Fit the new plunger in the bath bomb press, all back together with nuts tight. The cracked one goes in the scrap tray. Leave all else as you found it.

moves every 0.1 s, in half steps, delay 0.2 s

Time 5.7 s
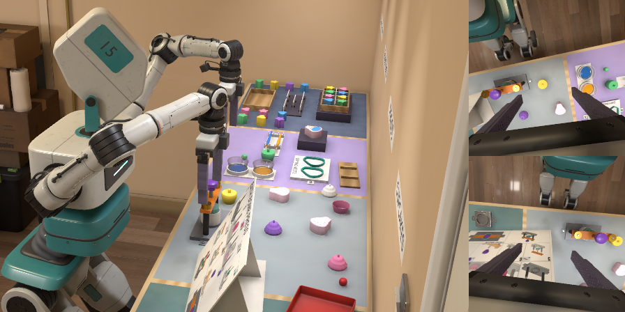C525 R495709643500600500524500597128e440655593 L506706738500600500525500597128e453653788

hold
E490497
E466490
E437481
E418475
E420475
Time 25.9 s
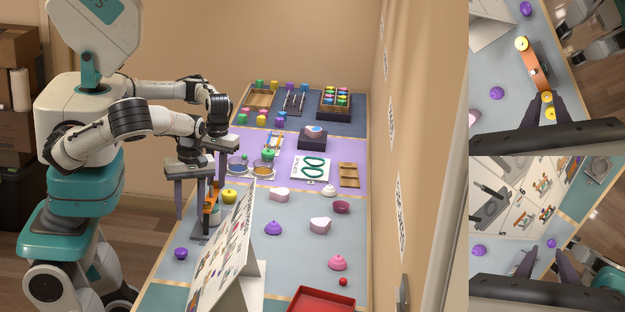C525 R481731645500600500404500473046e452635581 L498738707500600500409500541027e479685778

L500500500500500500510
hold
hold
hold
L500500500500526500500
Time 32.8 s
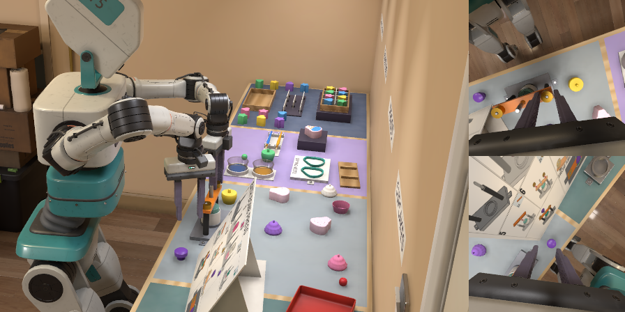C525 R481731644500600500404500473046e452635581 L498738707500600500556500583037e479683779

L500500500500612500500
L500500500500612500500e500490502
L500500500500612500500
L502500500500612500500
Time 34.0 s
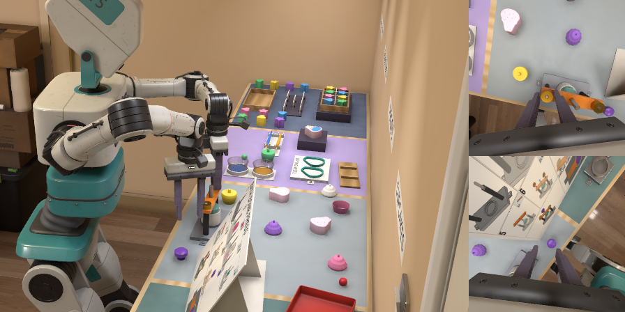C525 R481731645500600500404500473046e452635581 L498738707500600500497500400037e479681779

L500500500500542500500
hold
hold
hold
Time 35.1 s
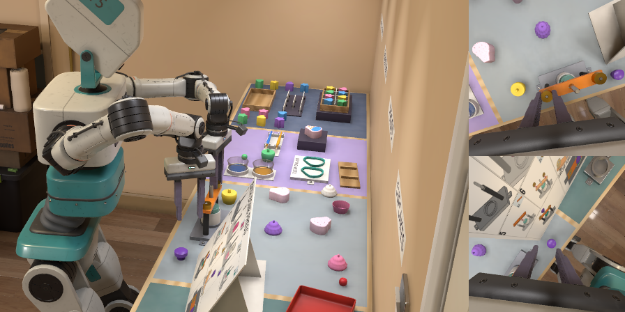C525 R481731644500600500404500473046e452635581 L498738707500600500482500402027e479682779

L500500502500388500500e500498500
L500500502500388500500
L500500502500388500500
L500500502500386500500
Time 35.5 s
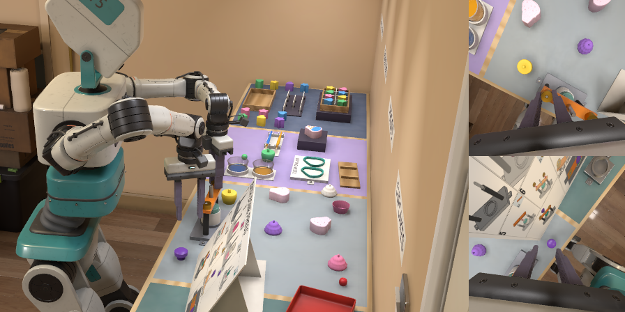C525 R481731644500600500404500473046e452635581 L498738707500600500563500422027e479682779

L500500502500386500500
L500500502500388500500e500498500
L500500502500388500500
L500500502500388500500
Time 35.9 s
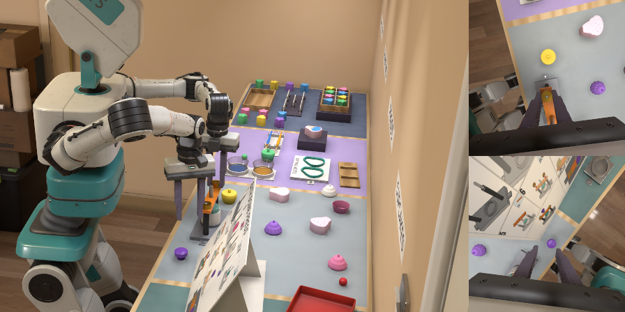C525 R481731644500600500404500473046e452635581 L498738707500600500600500497027e479682778

L500500502500388500500
L500500502500386500500e500498500
L500500502500386500500
L500500502500388500500
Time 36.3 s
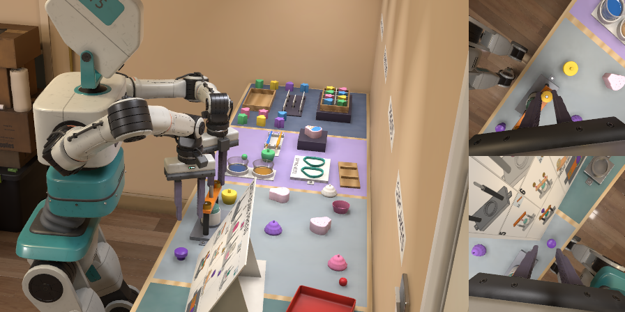C525 R481731644500600500404500473046e452635581 L498738707500600500568500573027e479683778

L500500502500388500500
L500500502500388500500
L500500502500388500500e500496500
L500500502500386500500
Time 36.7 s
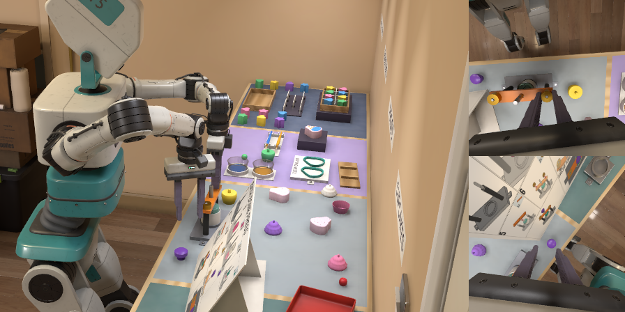C525 R481731644500600500404500473046e452635581 L498737707500600500489500599027e479684778

L500500502500386500500
L500500502500396500510
L500500500500436500500
L500500500500478500500
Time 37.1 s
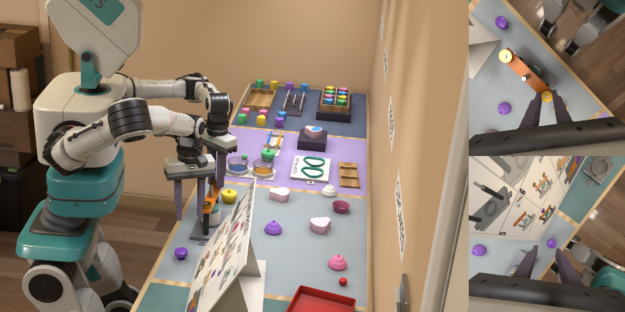C525 R481731644500600500404500473046e452635581 L498737707500600500418500558027e479684778

L500500500500496500500
L500500500
hold
L500500500500508500500
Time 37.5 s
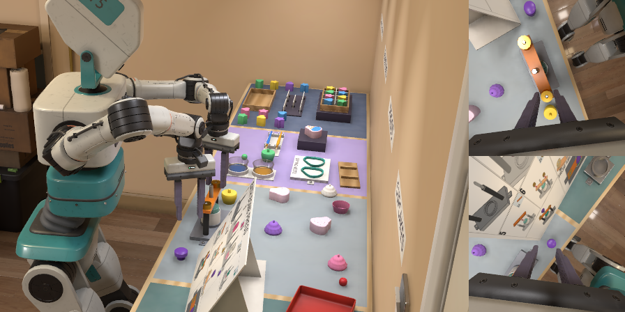C525 R481731645500600500404500473046e452635581 L498737707500600500409500541037e479684778

L500500500500548500500
L500500500500590500500
L500500500500610500500
L500500500500612500500e500490502
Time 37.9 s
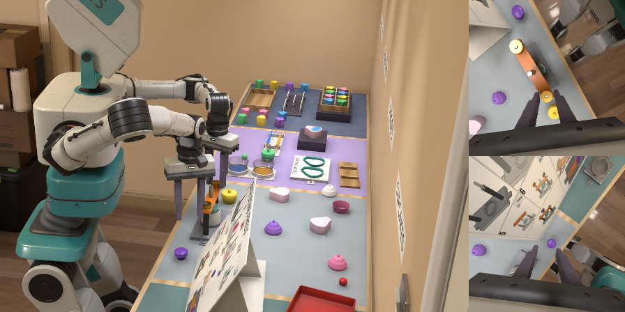C525 R481731645500600500404500473046e452635581 L498737707500600500428500570037e479684778

L500500500500612500500
L500500500500612500500
L500500500500612500500
L500500500500612500500
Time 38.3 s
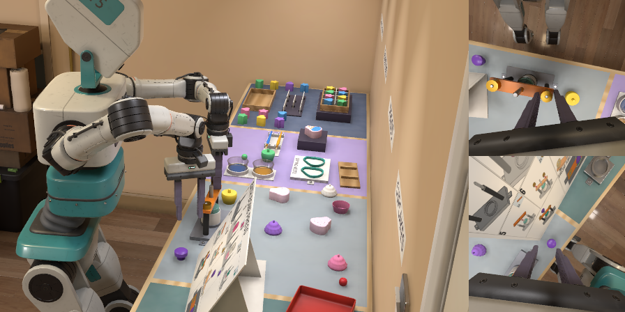C525 R481731645500600500404500473046e452635581 L498738707500600500506500600037e479683779

L500500500502614500500
L500500500500614500500e500492502
L500500500500612500500
L500500500500612498500
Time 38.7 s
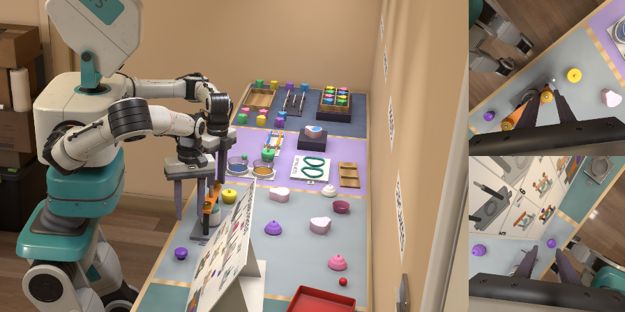C525 R481731645500600500404500473046e452635581 L498738707500600500580500561037e479683778

L500500500500612500500
L500500500500612500500
L500500500500612500500
L500500500500612500500e500490502
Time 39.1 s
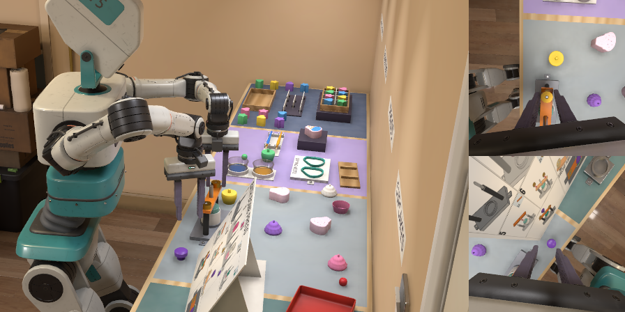C525 R481731645500600500404500473046e452635581 L498738707500600500598500480037e479682778

L500500500500612500500
L500500500500614500500
L500500500500614500500
L500500500500612500500
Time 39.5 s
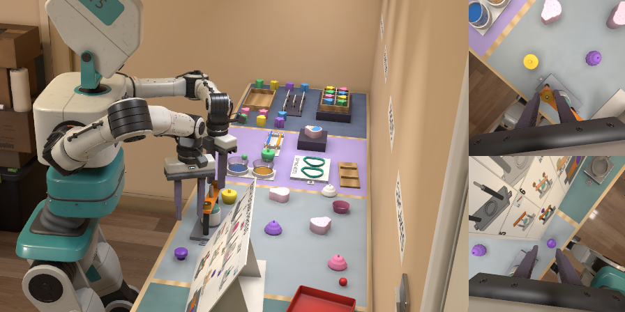C525 R481731645500600500404500473046e452635581 L498738707500600500549500413037e479681779

L500500500500612500500
L500500500500604500463
L500500500500564500500
L500500500500522500500
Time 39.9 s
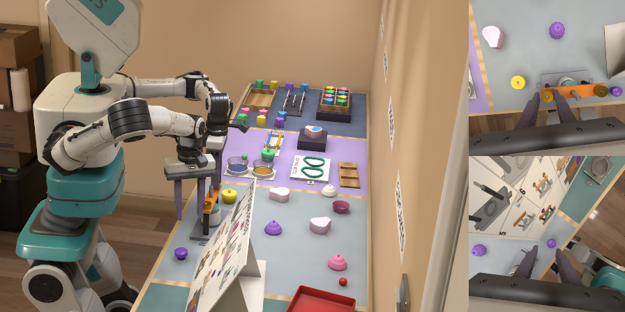C525 R481731645500600500404500473046e452635581 L498737707500600500468500405037e479682778

L500500500500504500500
L500500502500492500500
L500500502500452500500e500496500
L500500502500410500500
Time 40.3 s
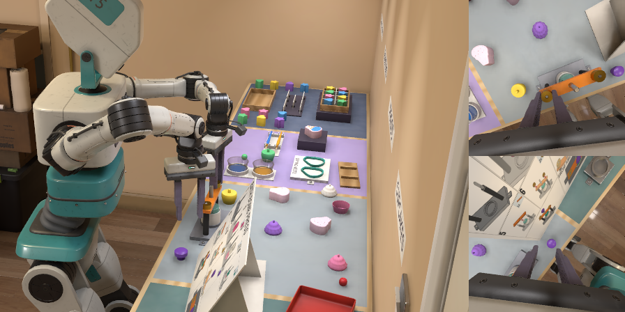C525 R481731645500600500404500473046e452635581 L498737707500600500461500408027e479682778

L500500500500390500500
L500500500500386500500e500500500
L500500500500388500500
L500500502500388500500
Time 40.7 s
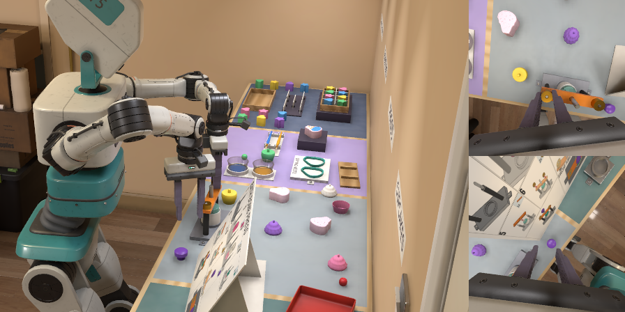C525 R481731645500600500404500473046e452635581 L498737707500600500535500406027e479682778

L500500502500388500500
L500500502500388500500e500498500
L500500502500386500500
L500500502500386500500
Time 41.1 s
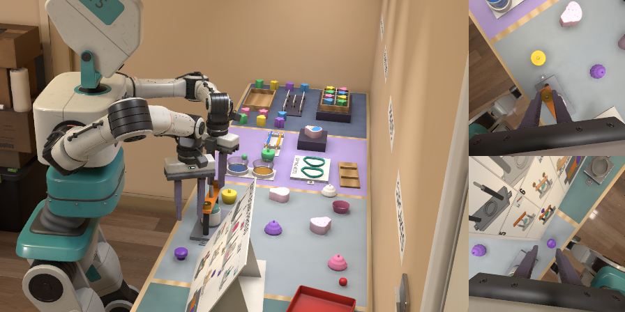C525 R481731644500600500404500473046e452635581 L498737707500600500594500465027e479682778

L500500502500388500500
L500500502500388500500e500496500
L500500502500386500500
L500500502500386500500
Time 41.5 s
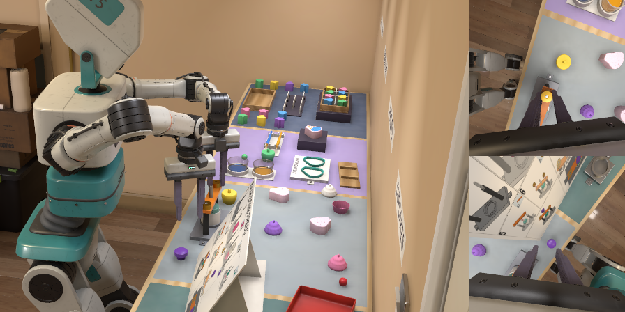C525 R481731645500600500404500473046e452635581 L498737707500600500588500548027e479682779

L500500502500388500500
L500500502500388500500
L500500502502386500500
L500500502502386500500e502498496
